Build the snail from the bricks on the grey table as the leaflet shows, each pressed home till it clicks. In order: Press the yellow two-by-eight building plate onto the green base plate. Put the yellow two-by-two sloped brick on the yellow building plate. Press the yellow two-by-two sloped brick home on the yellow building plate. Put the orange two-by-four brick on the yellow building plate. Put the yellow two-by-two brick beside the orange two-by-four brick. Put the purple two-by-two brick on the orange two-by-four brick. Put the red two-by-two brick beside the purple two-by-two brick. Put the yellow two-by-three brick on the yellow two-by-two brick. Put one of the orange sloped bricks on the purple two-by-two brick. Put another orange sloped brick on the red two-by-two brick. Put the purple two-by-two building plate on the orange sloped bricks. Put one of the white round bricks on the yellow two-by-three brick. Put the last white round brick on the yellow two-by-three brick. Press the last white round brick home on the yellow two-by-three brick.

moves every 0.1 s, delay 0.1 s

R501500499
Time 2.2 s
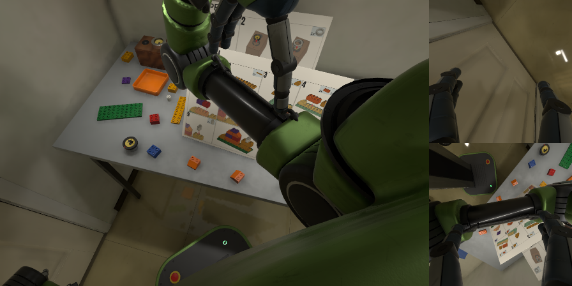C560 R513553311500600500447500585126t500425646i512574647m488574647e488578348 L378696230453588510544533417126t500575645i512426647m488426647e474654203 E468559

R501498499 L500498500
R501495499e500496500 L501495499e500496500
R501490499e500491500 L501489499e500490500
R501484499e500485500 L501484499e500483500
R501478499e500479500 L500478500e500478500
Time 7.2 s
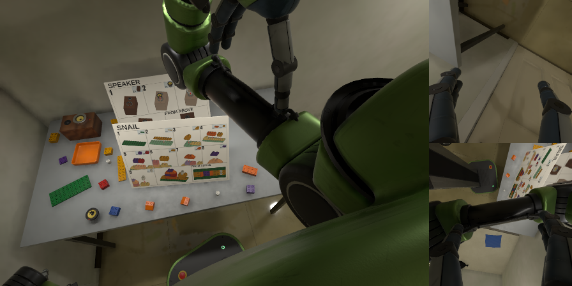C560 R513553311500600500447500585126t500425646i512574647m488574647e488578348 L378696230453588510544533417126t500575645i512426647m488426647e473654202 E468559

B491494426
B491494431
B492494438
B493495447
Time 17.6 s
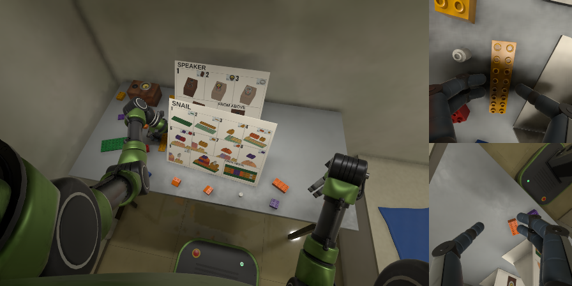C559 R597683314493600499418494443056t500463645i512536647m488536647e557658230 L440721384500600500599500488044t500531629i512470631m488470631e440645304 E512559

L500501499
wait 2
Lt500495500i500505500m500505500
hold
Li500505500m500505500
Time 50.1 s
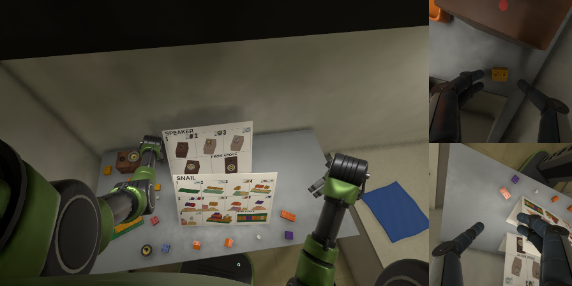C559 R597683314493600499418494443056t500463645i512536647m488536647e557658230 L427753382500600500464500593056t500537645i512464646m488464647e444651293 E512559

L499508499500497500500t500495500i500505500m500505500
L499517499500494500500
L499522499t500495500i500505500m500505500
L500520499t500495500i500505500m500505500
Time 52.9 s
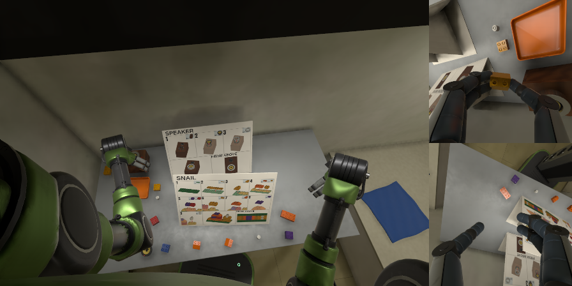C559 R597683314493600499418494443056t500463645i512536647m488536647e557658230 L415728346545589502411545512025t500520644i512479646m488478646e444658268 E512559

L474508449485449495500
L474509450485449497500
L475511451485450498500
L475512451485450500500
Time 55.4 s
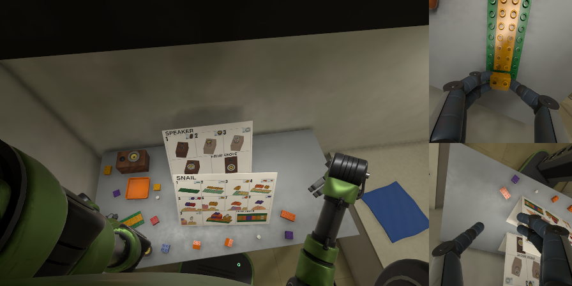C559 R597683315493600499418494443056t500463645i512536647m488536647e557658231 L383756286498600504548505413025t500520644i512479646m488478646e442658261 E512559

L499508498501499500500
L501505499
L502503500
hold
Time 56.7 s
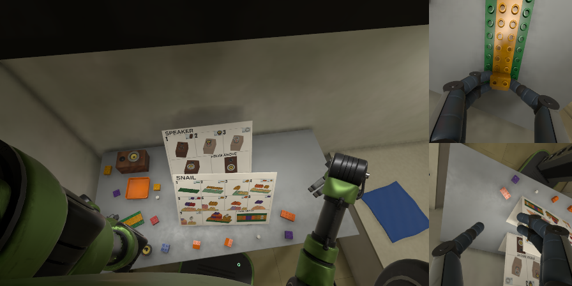C559 R597683315493600499418494443056t500463645i512536647m488536647e556658231 L383758286498600504549505413025t500520644i512479646m488478646e439658263 E512559

L501507500
hold
L501505500t500484494i500514496m500514496
L501502500t500501500i500501500m500501500
L501500500t500502500i500499500m500499500
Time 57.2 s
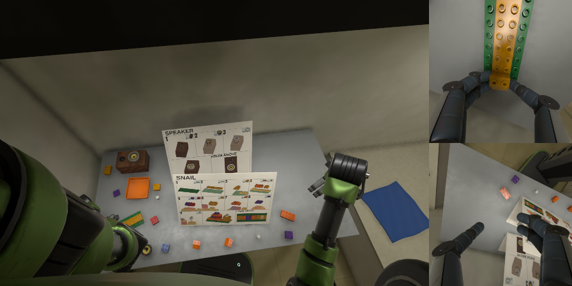C559 R597683315493600499418494443056t500463645i512536647m488536647e556658231 L383758286498600505549505413026t500520643i512477647m488477647e440658262 E512559

Lt500503500i500498500m500498500
L501500499t500503501i500497500m500497500
Lt500509501i500491500m500492500
L500498499499501500500t500517502i500487500m500487500
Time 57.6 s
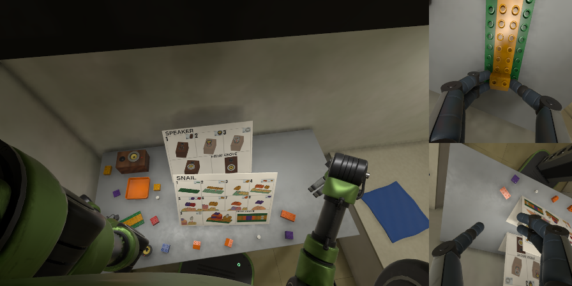C559 R597683314493600499418494443056t500463645i512536647m488536647e557658230 L384758286498600505549505413031t500523643i512474647m488474647e441658261 E512559

L500495499496501498500t500520502i500490500m500490500
L499490501495502498500i500495500m500495500
L498484504t500502501
L496482510t500497500
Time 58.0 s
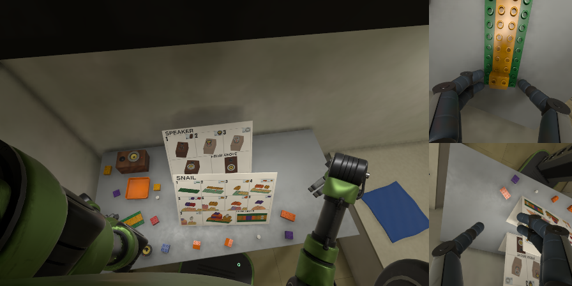C559 R597683315493600499418494443056t500463645i512536647m488536647e557658231 L384756286499600501548501412060t500542645i512464647m488464647e440658262 E512559

L493486518
L491492522
L491499521t500499500
L493504515t500499500
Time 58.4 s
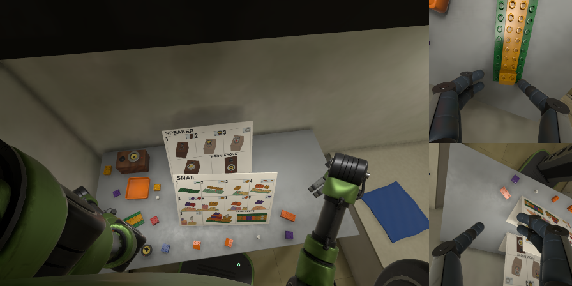C559 R597683315493600499418494443056t500463645i512536647m488536647e557658231 L381752292500600500548500412057t500538645i512464647m488464647e437657265 E512559

L496507508
L498508503
L500510501
L500511501t500496501
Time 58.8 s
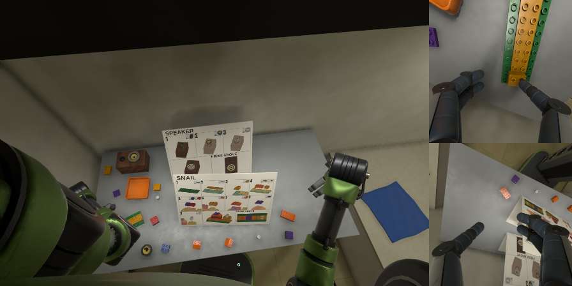C559 R597683315493600499418494443056t500463645i512536647m488536647e556658231 L380753295500600499548499412059t500540645i512464647m488464647e433656268 E512559

L500513501t500495501
L500515500
L500516500t500494502
L500516500
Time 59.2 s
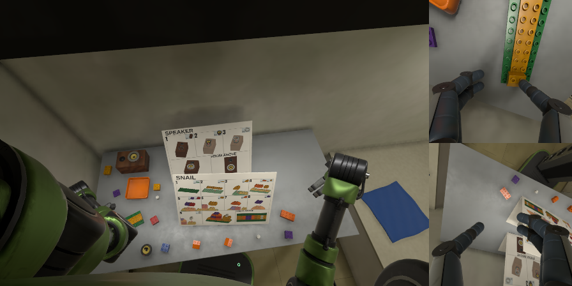C559 R597684315493600499418494443056t500463645i512536647m488536647e556658231 L379754295501600497548497412058t500540644i512464647m488464647e431656270 E512559

Lt500493502
L500516501
Lt500493502
hold
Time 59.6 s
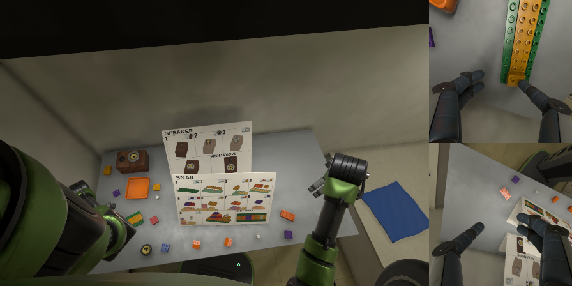C559 R596684315493600499418494443056t500463645i512536647m488536647e555658231 L379754295501600496548496412058t500539645i512464647m488464647e430656271 E512559

Lt500492503
hold
Lt500491502
L500515500
L500508500t500490501
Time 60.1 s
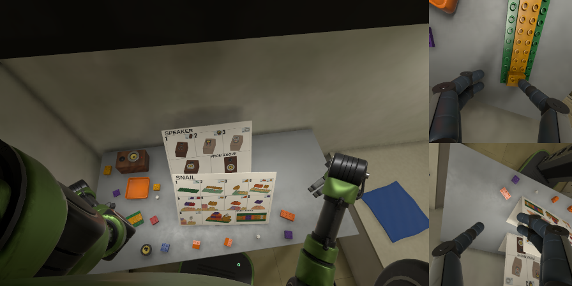C559 R596683315493600499418494443056t500463645i512536647m488536647e555658231 L379753295502600496548495412058t500539646i512464647m488464647e429655271 E512559

L500500500
L499498501t500490501
L499497502
L500499502
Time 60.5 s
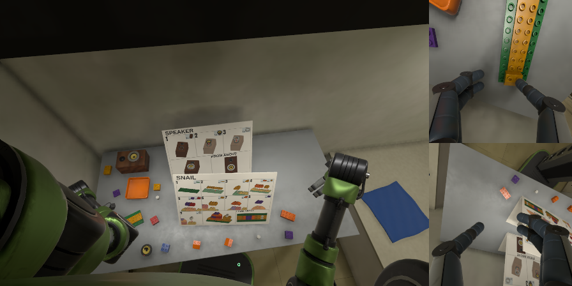C559 R597683314493600499418494443056t500463645i512536647m488536647e557658231 L380752295501600498547498412050t500531647i512464647m488464647e434656268 E512559

L500500502t500497500
L501502501t500500499
L501504500t500502499
Lt500503499
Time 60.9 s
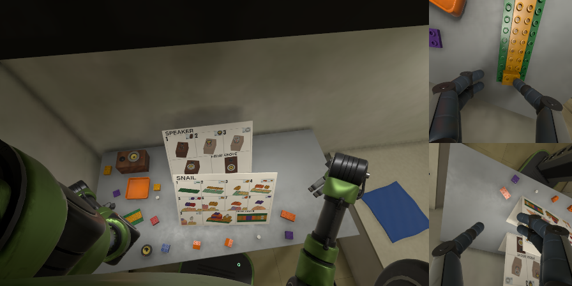C559 R597683315493600499418494443056t500463645i512536647m488536647e557658231 L380753296500600500548500412049t500531646i512464647m488464647e434656268 E512559

L501503498t500504500
L502503498t500505500
L502503497t500506500
Lt500507500
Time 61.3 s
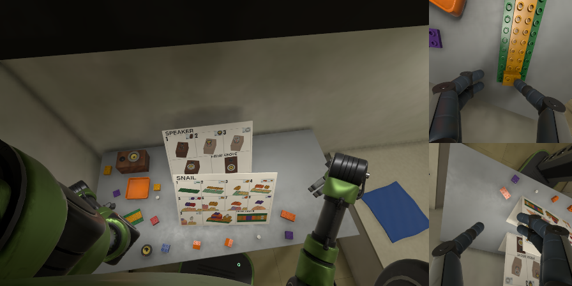C559 R597683314493600499418494443056t500463645i512536647m488536647e557658230 L380753295500600500548500412051t500532645i512464647m488464647e434656267 E512559

L503502496t500507501
Lt500506501
Lt500505501
hold
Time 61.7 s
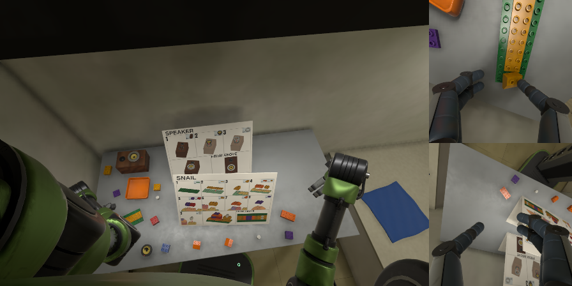C559 R597683315493600499418494443056t500463645i512536647m488536647e557658231 L380753295500600500548500412058t500539645i512464647m488464647e434657267 E512559

hold
Lt500499500
hold
Lt500498500
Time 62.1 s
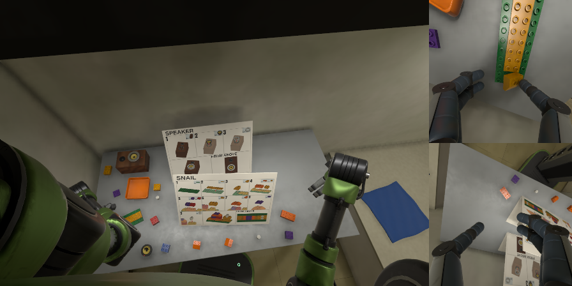C559 R597683315493600499418494443056t500463645i512536647m488536647e557658231 L380753295500600500548500412059t500540645i512464647m488464647e435657267 E512559

Lt500498500
Lt500497501
hold
hold
